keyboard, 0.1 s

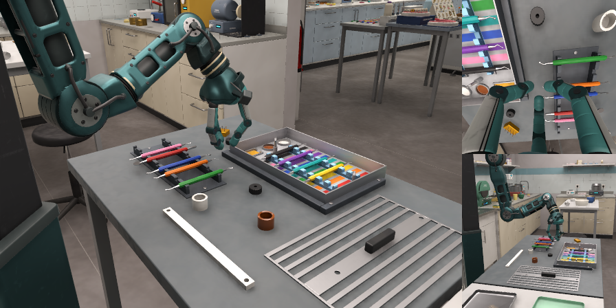R -20 328 792, 0 100 0, -100 0 -1, 22, tips 0 -19 153, 17 10 152, -16 9 153. Base. Camera 402, -1 42 91, 100 2 0

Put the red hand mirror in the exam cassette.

> a22 w6 q1
